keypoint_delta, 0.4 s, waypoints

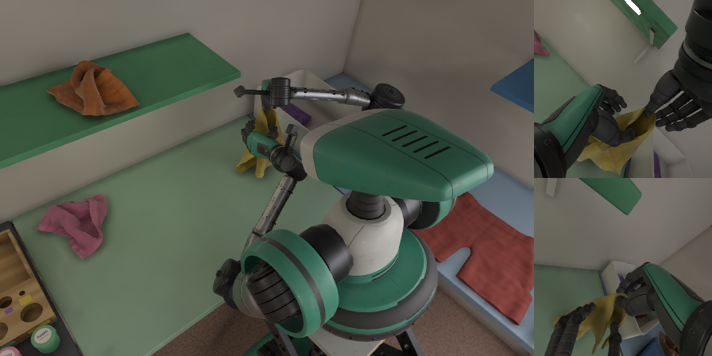R 63 733 994, -1 96 27, -5 -27 96, 0, tips 14 40 123, 21 56 125, 4 56 124, -12 52 122, -27 54 109. L 55 774 953, 10 21 97, 100 -2 -10, 44, tips 15 -17 124, 21 -76 126, 4 -76 126, -13 -76 122, -28 -78 109. Base. Camera 1015, 6 72 69, 100 -9 0

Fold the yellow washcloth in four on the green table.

R500500500500498504500501496t503513495i499493497m500498499r500501500l500500500 L495510507507500498498500501t500500500i500500500m500500500r500500500l500500500 B500500500
